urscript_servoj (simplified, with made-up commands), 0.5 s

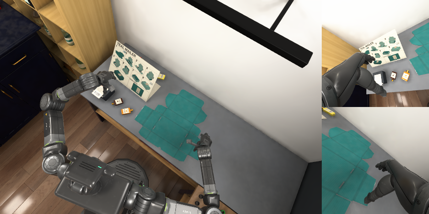R joints 34 83 -39 109 61 -55 43, 449 -436 162, 1 7 -100, 98 -19 0, 96, tips 15 -12 123, 21 106 124, 4 106 125, -13 107 122, -28 104 102. L joints 88 39 -49 103 62 -108 49, 497 193 407, 0 0 -100, -100 0 0, 96, tips 15 12 123, 21 -106 124, 4 -106 125, -13 -107 122, -28 -104 102. Torso joints 333. Base. Camera 64 -205 1374, 40 7 -91, 35 -93 8
right: servoj([0.5935, 1.4442, -0.6795, 1.9067, 1.0717, -0.9620, 0.7517])
right: rq_move(0)
right: set_thumb([0.015, -0.012, 0.123])
right: set_index([0.021, 0.106, 0.124])
right: set_middle([0.004, 0.106, 0.125])
right: set_ring([-0.013, 0.107, 0.122])
right: set_little([-0.028, 0.104, 0.102])
left: servoj([1.5357, 0.6806, -0.8619, 1.8017, 1.0899, -1.8775, 0.8541])
left: rq_move(0)
left: set_thumb([0.015, 0.012, 0.123])
left: set_index([0.021, -0.106, 0.124])
left: set_middle([0.004, -0.106, 0.125])
left: set_ring([-0.013, -0.107, 0.122])
left: set_little([-0.028, -0.104, 0.102])
set_torso([0.333])
set_base([0.000, 0.000, 0.0000])

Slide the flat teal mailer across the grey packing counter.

right: servoj([0.5985, 1.4389, -0.6779, 1.9161, 1.0623, -0.9760, 0.7609])
left: servoj([1.5304, 0.6920, -0.8568, 1.8032, 1.0936, -1.8720, 0.8472])
set_base([0.009, -0.092, 0.1219])
